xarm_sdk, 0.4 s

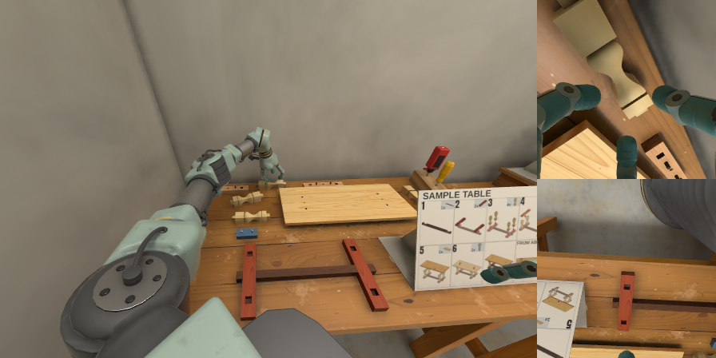R 352 -135 326, 0 0 -100, -37 93 0, 142, tips 0 -82 147, 71 41 147, -71 41 147. L 636 569 82, 35 1 -94, 61 76 23, 47, tips 0 32 147, 28 -15 147, -28 -16 146. Base. Head 45 35. Camera 89 64 582, 58 58 -57, 70 -71 0
right.set_servo_cartesian([352.0, -135.4, 326.3, -180.0, -0.1, -158.4])
right.set_gripper_position(850)
right.move_thumb(0.0, -81.8, 146.7)
right.move_index(70.7, 40.8, 146.7)
right.move_middle(-70.7, 40.8, 146.7)
left.set_servo_cartesian([635.8, 569.4, 82.3, 166.0, 14.8, 137.3])
left.set_gripper_position(283)
left.move_thumb(0.0, 31.6, 146.5)
left.move_index(27.5, -15.5, 146.6)
left.move_middle(-27.6, -15.6, 146.1)
base.move(0.0, 0.0, 0.0)
head.move(44.6, 34.7)

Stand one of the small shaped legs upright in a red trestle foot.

right.set_servo_cartesian([352.0, -135.3, 326.3, -180.0, 0.0, -158.4])
right.move_index(70.7, 40.8, 146.8)
right.move_middle(-70.7, 40.8, 146.8)
left.set_servo_cartesian([633.6, 569.6, 33.8, 166.0, 14.8, 137.3])
left.set_gripper_position(285)
left.move_thumb(0.0, 31.8, 146.6)
left.move_index(27.9, -15.6, 146.7)
left.move_middle(-27.9, -15.7, 146.1)
